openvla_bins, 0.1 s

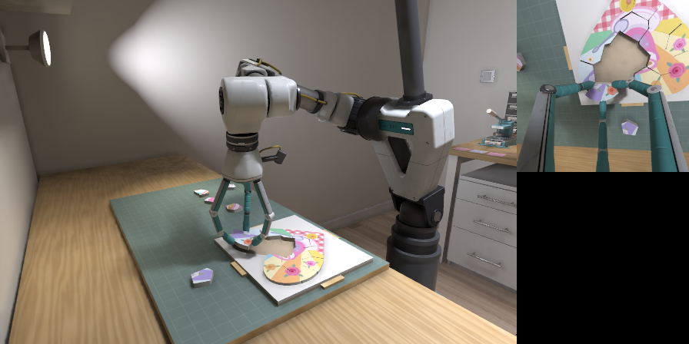R -30 137 671, 0 91 42, -11 42 -90, 41, tips 0 -26 199, 23 13 199, -24 14 199. Base. Camera 1169, -3 -96 -28

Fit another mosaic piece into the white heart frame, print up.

128 130 128 128 128 128 38 128 128 128 128 128 128 128 128 128 128 128 128
